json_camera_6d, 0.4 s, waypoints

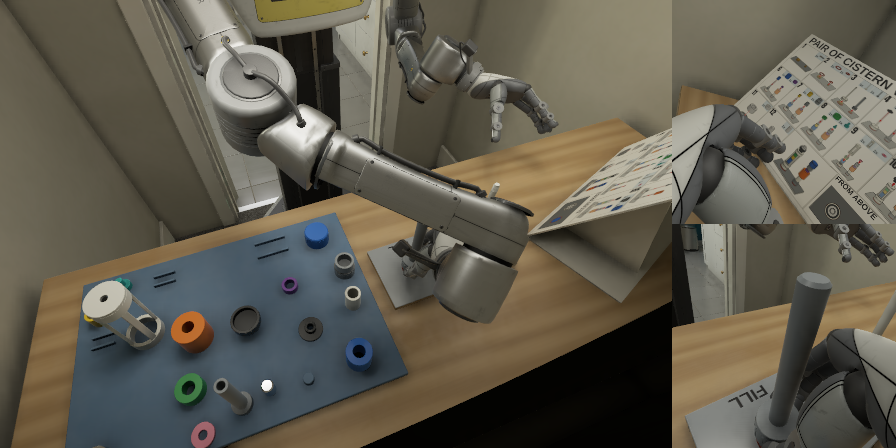R 147 68 648, -31 38 87, 55 -67 49, 33, tips 14 25 134, 26 74 136, 7 75 135, -11 44 68. L 392 -198 728, 25 95 -17, -96 23 -13, 104, tips 9 10 133, 25 -112 135, 6 -113 135, -11 -113 131. Base. Camera 600, -3 -61 -79
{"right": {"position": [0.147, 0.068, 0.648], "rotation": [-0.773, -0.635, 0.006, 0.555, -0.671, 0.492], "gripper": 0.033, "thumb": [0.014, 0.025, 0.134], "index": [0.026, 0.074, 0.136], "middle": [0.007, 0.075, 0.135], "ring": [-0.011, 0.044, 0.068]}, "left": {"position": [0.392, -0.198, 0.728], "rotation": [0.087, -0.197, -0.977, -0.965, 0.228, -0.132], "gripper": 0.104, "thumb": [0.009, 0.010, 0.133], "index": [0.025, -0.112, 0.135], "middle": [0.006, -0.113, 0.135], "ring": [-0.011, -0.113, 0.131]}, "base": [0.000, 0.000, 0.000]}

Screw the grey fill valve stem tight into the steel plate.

{"right": {"position": [0.145, 0.070, 0.648], "rotation": [-0.349, -0.913, 0.212, 0.930, -0.309, 0.202], "gripper": 0.019, "thumb": [0.015, 0.039, 0.131], "index": [0.025, 0.067, 0.134], "middle": [0.006, 0.068, 0.133], "ring": [-0.011, 0.045, 0.063]}, "left": {"position": [0.392, -0.198, 0.728], "rotation": [0.090, -0.198, -0.976, -0.965, 0.226, -0.135], "gripper": 0.104, "thumb": [0.009, 0.010, 0.133], "index": [0.025, -0.112, 0.135], "middle": [0.007, -0.113, 0.135], "ring": [-0.011, -0.113, 0.131]}, "base": [0.000, 0.000, 0.000]}
